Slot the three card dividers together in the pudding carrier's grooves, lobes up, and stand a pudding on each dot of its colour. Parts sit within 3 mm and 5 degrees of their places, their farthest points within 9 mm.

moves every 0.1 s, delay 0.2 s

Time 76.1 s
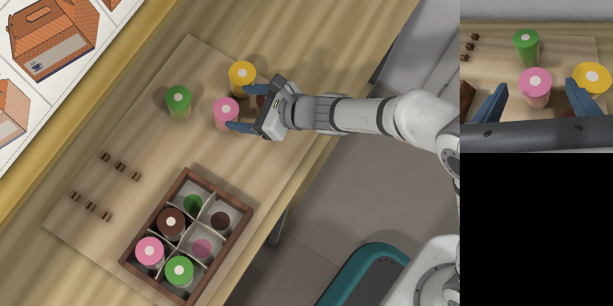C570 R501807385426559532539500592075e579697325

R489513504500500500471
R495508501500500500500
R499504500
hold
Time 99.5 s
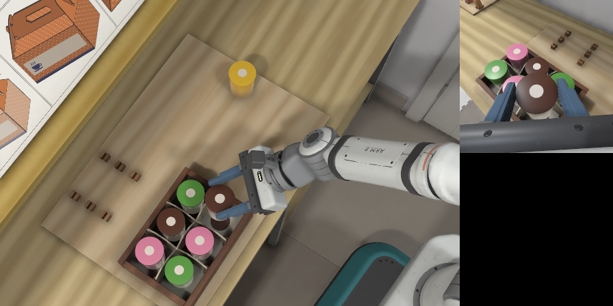C570 R493789331422560483478500598053e591687302

R500534500
R500533500
R500527500
R500520500
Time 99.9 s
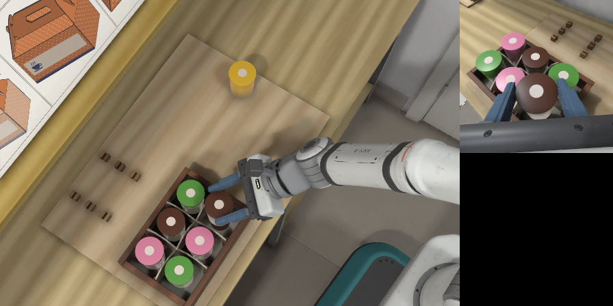C570 R492801330422560483479500598053e582691308

R500514500
R501511500
R500507500
R500505500
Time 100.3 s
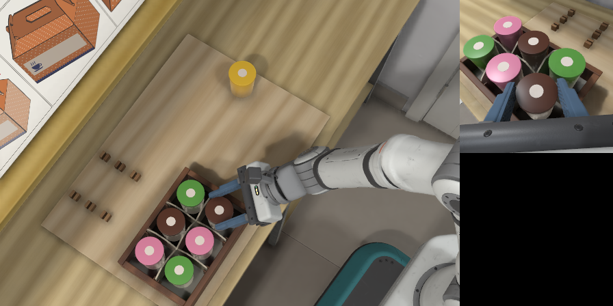C570 R492809330422560483479500598053e576693312

hold
hold
hold
hold
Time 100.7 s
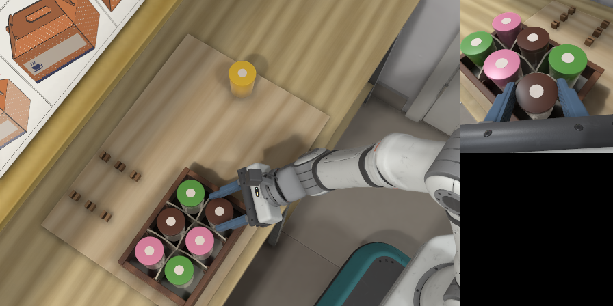C570 R492810330422560483479500598053e576694313

hold
hold
hold
R500500500500500500500
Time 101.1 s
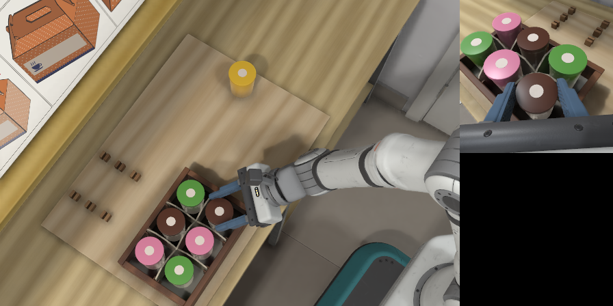C570 R492810330422560483479500598053e576694313

hold
hold
hold
hold
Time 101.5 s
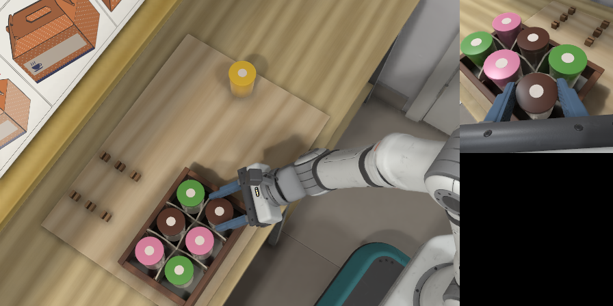C570 R492810330422560483479500598053e576694313

hold
hold
hold
R500500500500500500510
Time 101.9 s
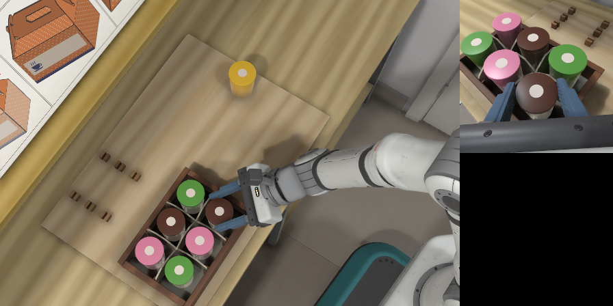C570 R492810330422560483479500598053e576694313

R500500500500500500509
hold
hold
R500499500
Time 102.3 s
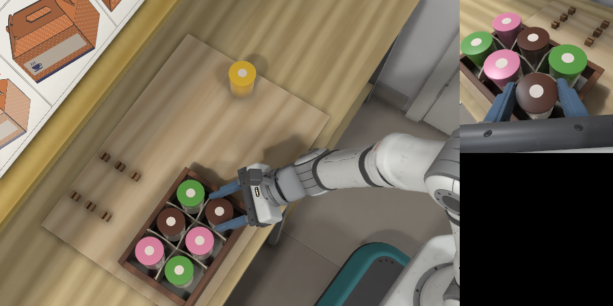C570 R492810330422560483479500598062e576694313

R500496500
R501490500500500499523
R504480501
R509470502
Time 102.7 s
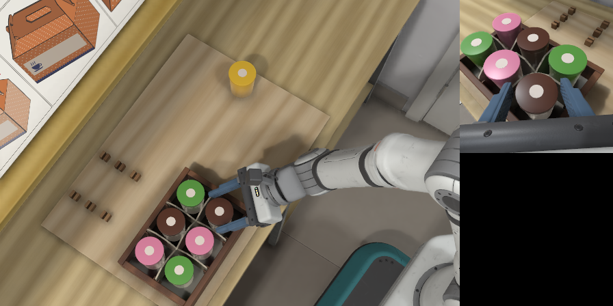C570 R492809330422560483479500598062e577693312

R521466504
R531468506
R534472507
R529476506
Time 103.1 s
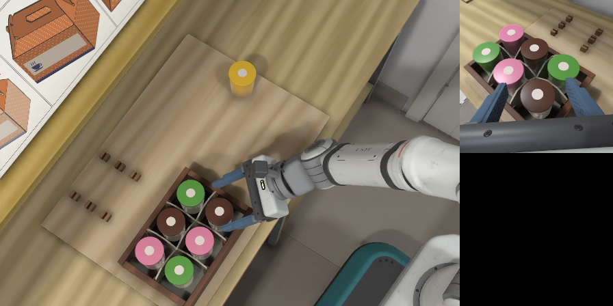C570 R498798332422560483479500598085e590688304

R521483504
R513490503
R505496502
R501499501
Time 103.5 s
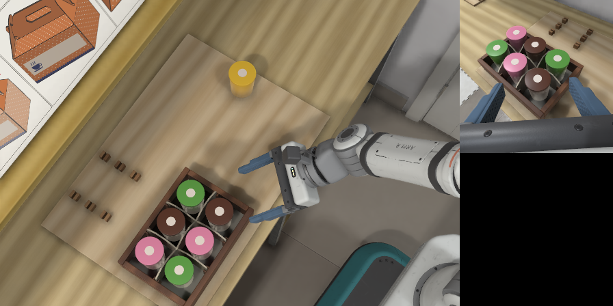C570 R509789334422560483479500598085e600686298

hold
hold
hold
hold
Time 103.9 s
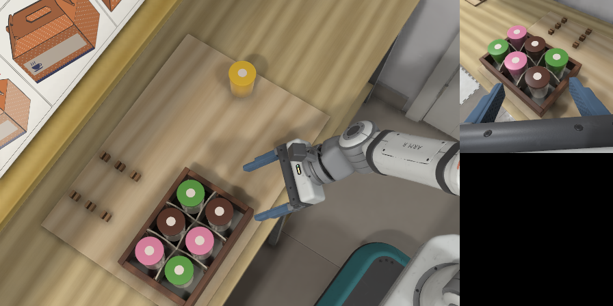C570 R509789334422561483479500598085e600686298

hold
hold
hold
hold
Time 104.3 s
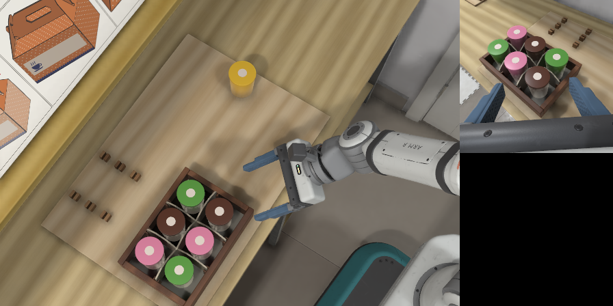C570 R509789334422561483479500598085e600686298

hold
hold
hold
hold
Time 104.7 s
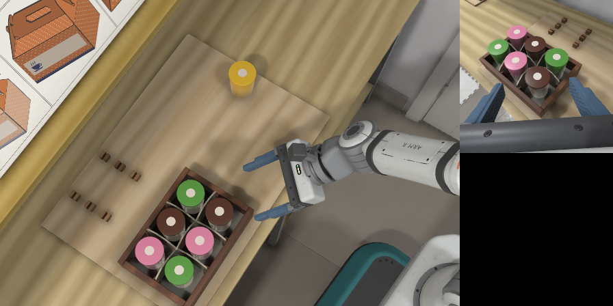C570 R509789334422561483479500598085e600686298

hold
hold
hold
hold
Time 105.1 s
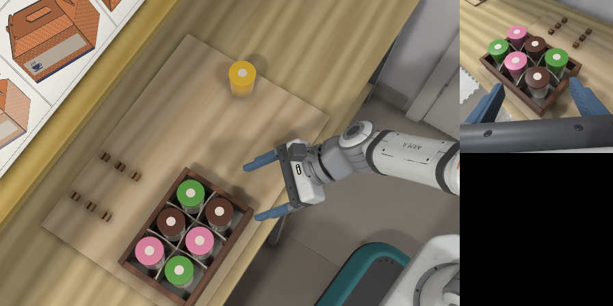C570 R509789334422561483479500598085e600686298

hold
hold
hold
hold
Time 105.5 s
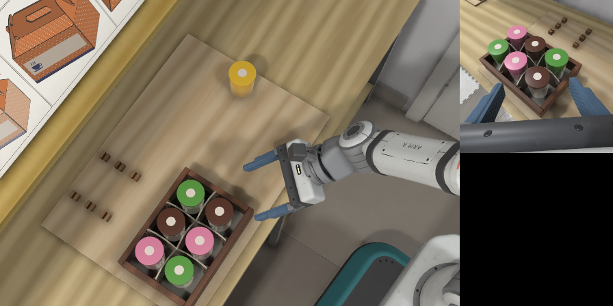C570 R509789334422561483479500598085e600686298

done
